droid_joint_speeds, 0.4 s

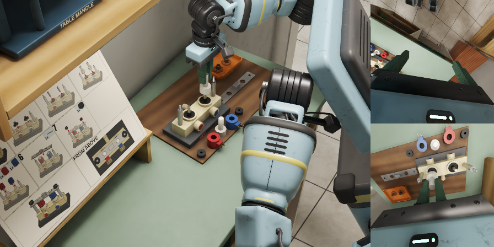R joints 139 40 -93 85 -77 100 -111, 566 -248 157, -1 0 -100, 40 92 0, 14. L joints 150 37 -67 116 131 -112 92, 331 155 301, 0 0 -100, 0 100 0, 110. Torso joints 347. Base. Camera 320 846 1110, 19 -68 -71, -97 -26 -1

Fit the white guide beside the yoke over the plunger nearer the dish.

[-0.01, 0.01, 0.00, 0.01, -0.01, -0.01, 0.00, 0.90, 0.00, 0.00, 0.00, 0.00, 0.00, 0.00, 0.00, 0.00, 0.000, 0.000, 0.000, 0.000]
